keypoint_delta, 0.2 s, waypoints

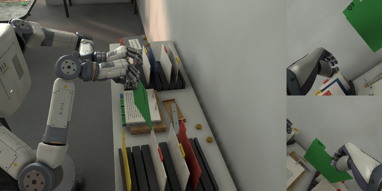R -34 514 656, 56 82 8, 77 -56 30, 0, tips 16 43 123, 20 55 125, 3 52 124, -12 49 121, -28 52 109. L -19 596 898, 83 54 13, -55 83 3, 10, tips 15 -34 125, 21 -59 126, 4 -59 126, -13 -60 122, -27 -62 109. Base. Camera 818, 0 65 76, 100 0 0

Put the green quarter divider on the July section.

R489528539537475505533469504t503533481i499477488m501493496r501497498l500500500 L546473546474526498476538500t500500499i500500499m500500499r500500500l500500500 B500500500
